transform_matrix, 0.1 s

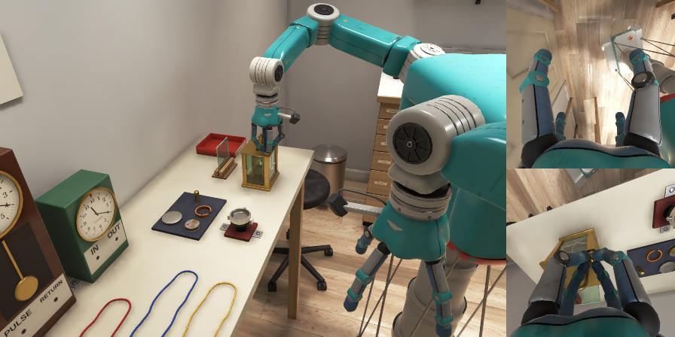R 453 -230 145, 0 0 -100, 99 15 0, 10, tips 0 -12 123, 13 0 123, 0 12 123, -11 0 123. L 299 340 234, 0 0 -100, 40 -91 0, 126, tips 0 73 123, 73 0 123, 0 -73 123, -73 0 123. Base. Camera 473 663 604, 2 -86 -51, -100 -1 -3
right matrix: -0.147 0.989 0.002 0.453 0.989 0.147 -0.001 -0.230 -0.001 0.002 -1.000 0.145; gripper: 0.010; thumb: 0.000 -0.012 0.123; index: 0.013 0.000 0.123; middle: 0.000 0.012 0.123; ring: -0.011 0.000 0.123
left matrix: 0.915 0.404 -0.003 0.299 0.404 -0.915 -0.001 0.340 -0.003 -0.001 -1.000 0.234; gripper: 0.126; thumb: 0.000 0.073 0.123; index: 0.073 0.000 0.123; middle: 0.000 -0.073 0.123; ring: -0.073 0.000 0.123
base: 0.000 0.000 0.000

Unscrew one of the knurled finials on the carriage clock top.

right matrix: 0.352 0.936 0.002 0.453 0.936 -0.352 -0.002 -0.229 -0.001 0.002 -1.000 0.146; gripper: 0.019; thumb: 0.000 -0.015 0.122; index: 0.016 0.000 0.123; middle: 0.000 0.017 0.123; ring: -0.015 0.000 0.122
left matrix: 0.915 0.404 -0.003 0.299 0.404 -0.915 -0.001 0.341 -0.003 0.000 -1.000 0.234
